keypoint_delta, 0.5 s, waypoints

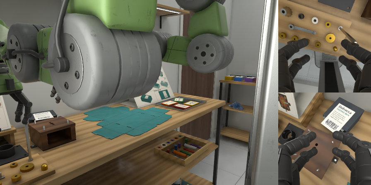R -353 196 862, -68 73 5, 23 16 96, 29, tips 18 -23 146, 18 23 147, -18 23 147, -18 -23 147. L -389 205 564, 0 100 0, 49 0 87, 60, tips 18 38 147, 18 -38 147, -18 -38 147, -18 38 147. Base. Camera 377, 0 20 98, 100 1 0

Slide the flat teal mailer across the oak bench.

R501500500499499497501500505t500499500i500500500m500500500r500500500 L501500500502499505498499497t500500500i500500500m500500500r500500500 B484432473
